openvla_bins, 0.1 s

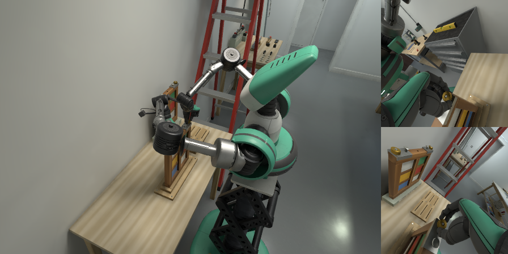R -13 -37 1361, -6 78 62, 39 -55 74, 18, tips 16 30 124, 24 62 125, 6 63 125, -10 42 56, -22 42 51. L -109 92 1192, -5 78 63, -53 -55 64, 18, tips 16 -30 125, 24 -64 126, 6 -62 125, -10 -43 56, -22 -42 51. Base. Camera 1158, 5 -78 -62

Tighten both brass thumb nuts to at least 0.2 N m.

128 128 128 128 128 128 50 128 126 128 128 130 128 128 129 128 128 128 128 128 128 128 128 128 128 128 128 128 49 128 130 128 128 126 128 128 126 128 128 128 128 128 128 128 128 128 128
